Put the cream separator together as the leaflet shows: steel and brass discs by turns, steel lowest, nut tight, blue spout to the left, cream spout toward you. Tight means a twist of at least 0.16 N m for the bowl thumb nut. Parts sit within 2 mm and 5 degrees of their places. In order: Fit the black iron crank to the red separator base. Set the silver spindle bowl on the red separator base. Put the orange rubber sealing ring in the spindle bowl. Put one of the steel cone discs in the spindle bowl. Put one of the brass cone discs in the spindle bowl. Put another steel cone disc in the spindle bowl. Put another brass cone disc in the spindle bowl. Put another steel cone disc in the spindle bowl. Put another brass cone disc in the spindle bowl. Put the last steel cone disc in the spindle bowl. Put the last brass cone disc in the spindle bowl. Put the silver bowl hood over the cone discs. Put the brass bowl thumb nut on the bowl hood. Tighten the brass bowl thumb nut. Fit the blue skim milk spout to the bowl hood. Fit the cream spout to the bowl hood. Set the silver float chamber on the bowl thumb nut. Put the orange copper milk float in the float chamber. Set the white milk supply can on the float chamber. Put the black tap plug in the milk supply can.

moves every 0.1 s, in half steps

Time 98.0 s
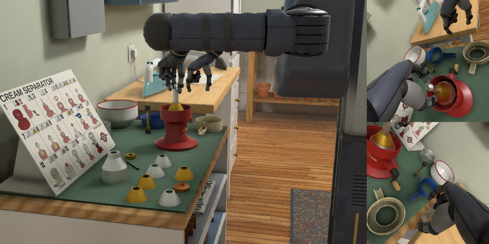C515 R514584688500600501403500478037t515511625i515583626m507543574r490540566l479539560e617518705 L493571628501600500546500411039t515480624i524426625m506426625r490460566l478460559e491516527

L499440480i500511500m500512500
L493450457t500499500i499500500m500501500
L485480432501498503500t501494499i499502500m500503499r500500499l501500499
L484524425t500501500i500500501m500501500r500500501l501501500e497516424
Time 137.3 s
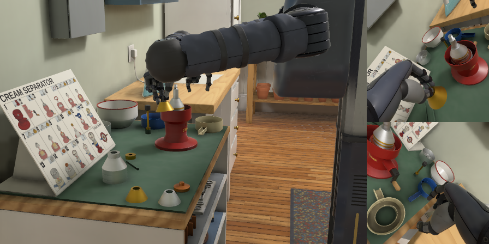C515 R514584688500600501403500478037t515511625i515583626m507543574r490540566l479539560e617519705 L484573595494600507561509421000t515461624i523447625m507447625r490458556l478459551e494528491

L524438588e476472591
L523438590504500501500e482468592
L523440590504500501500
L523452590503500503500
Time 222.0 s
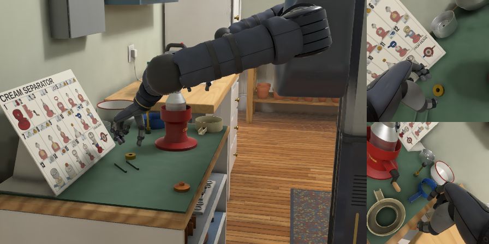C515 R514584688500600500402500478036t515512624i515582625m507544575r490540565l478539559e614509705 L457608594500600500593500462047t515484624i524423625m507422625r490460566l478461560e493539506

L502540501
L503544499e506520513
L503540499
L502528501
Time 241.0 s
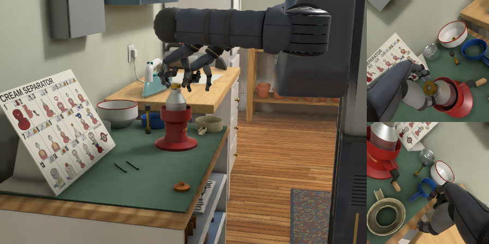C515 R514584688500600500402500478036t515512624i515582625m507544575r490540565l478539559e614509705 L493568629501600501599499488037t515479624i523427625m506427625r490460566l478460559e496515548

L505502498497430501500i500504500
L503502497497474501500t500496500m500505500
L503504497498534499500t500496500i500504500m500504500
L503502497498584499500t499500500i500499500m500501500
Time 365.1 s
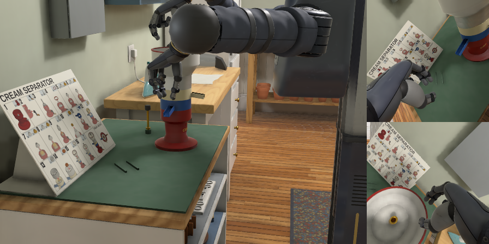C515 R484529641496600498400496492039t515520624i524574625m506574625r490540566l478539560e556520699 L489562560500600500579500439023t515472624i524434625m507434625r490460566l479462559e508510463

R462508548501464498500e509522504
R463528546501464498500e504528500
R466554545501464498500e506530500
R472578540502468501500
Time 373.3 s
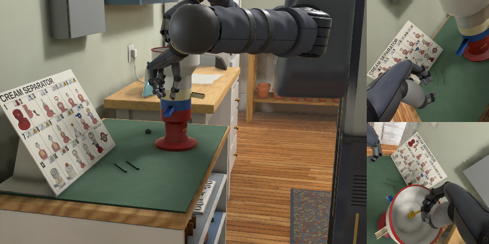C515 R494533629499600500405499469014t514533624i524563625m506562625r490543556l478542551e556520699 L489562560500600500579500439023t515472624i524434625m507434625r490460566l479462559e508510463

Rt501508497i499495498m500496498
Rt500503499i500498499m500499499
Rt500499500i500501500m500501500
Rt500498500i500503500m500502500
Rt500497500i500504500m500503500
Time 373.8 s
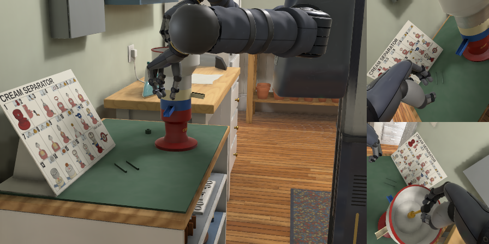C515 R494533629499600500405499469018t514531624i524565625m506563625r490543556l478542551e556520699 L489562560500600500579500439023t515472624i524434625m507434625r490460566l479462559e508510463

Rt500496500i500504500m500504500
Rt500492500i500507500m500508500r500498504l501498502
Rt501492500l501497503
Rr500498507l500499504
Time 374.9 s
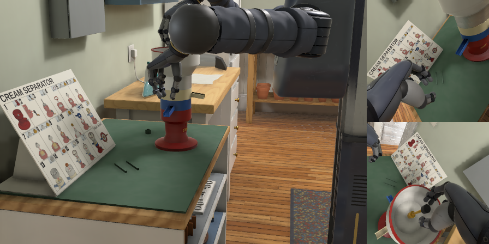C515 R494533629499600500405499469035t515522625i524572625m507572625r490541565l479539558e556520699 L489562560500600500579500439023t515472624i524434625m507434625r490460566l479462559e508510463

R502488501r500499501l500500502
R503474503499502502500t500495500i500504501m500504501r500499501
R509456516t500487500i500512501m500512501
R515448534t500487499i500513500m500513500
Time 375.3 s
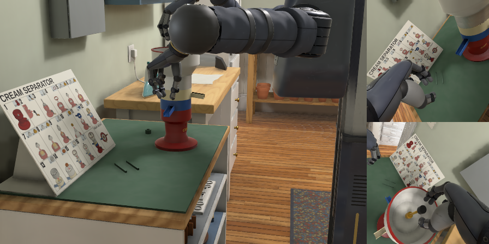C515 R494527630498600500405498470044t515518625i524577626m507577626r490540566l479539560e555518699 L488562560500600500579500439023t515472624i524434625m507434625r490460566l479462559e508510463

R523474562498502499500t500491500
R533510588498504499500t500496500
R537534598500504500500
R537544598500504500500
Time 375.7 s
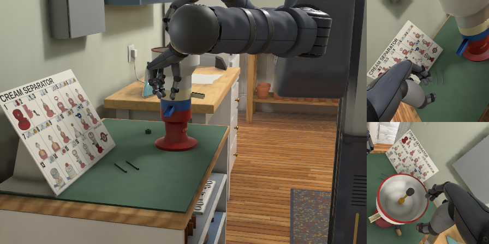C515 R499527647498600499404498472063t515508625i524586625m507586625r490540566l479539560e573519706 L489562560500600500579500439023t515472624i524434625m507434625r490460566l479462559e508510463

R534554590501504498500
R532564585501504498500
R529570580
R530574578500504500500
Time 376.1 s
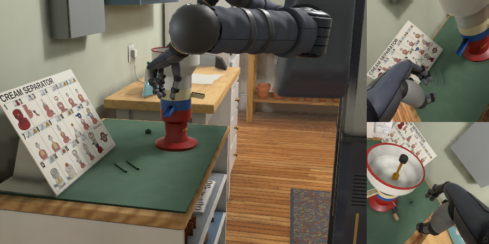C515 R506539665499600499403499474063t515508625i524586625m507586625r490540566l479539560e599517708 L489562560500600500579500439023t515472624i524434625m507434625r490460566l479462559e508510463

R530576578
R529576575500504500500
R527570570
R523562562502504501500
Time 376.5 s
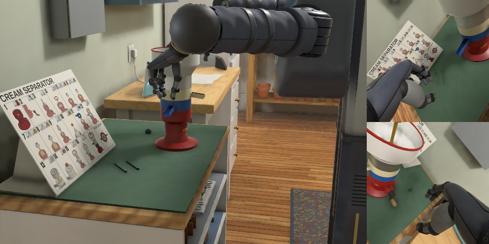C515 R512555681499600499403499477063t515508625i524586625m507586625r490540566l479539560e615509705 L489562560500600500579500439023t515472624i524434625m507434625r490460566l479462559e508510463

R517546545
R513528528
R508514514
hold
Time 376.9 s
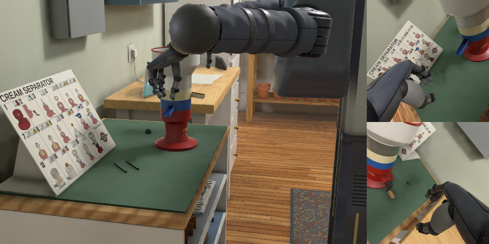C515 R514562688499600500402499478063t515508625i524586625m507586625r490540566l479539560e619507703 L489562560500600500579500439023t515472624i524434625m507434625r490460566l479462559e508510463

hold
hold
hold
hold
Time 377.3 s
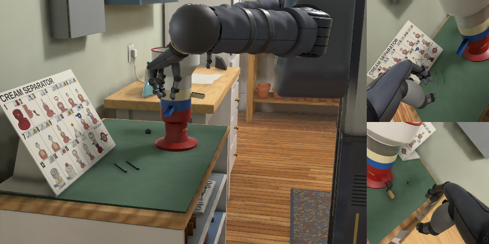C515 R514562688499600500402499478063t515508625i524586625m507586625r490540566l479539560e619507703 L489562560500600500579500439023t515472624i524434625m507434625r490460566l479462559e508510463

hold
hold
hold
hold
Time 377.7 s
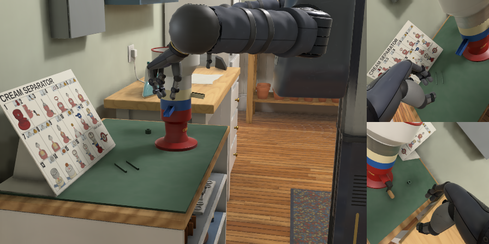C515 R514562688499600500402499478063t515508625i524586625m507586625r490540566l479539560e619507703 L489562560500600500579500439023t515472624i524434625m507434625r490460566l479462559e508510463

done
